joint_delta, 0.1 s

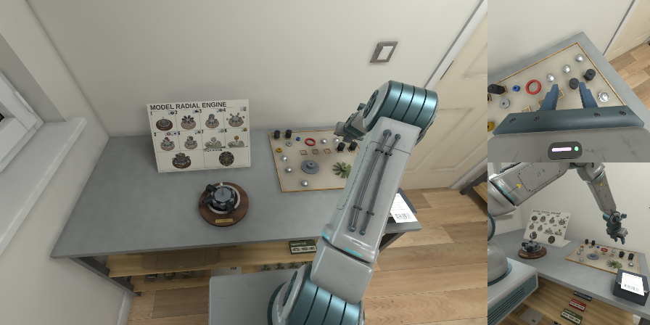R joints 34 49 5 87 14 3 -20, 693 -364 136, 60 -29 -75, -44 -90 0, 40. Torso joints 518. Base. Head -5 48. Camera 2 144 767, 67 -6 -74, -9 -100 0

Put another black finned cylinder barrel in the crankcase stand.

R498547499491507431512500 B500500500
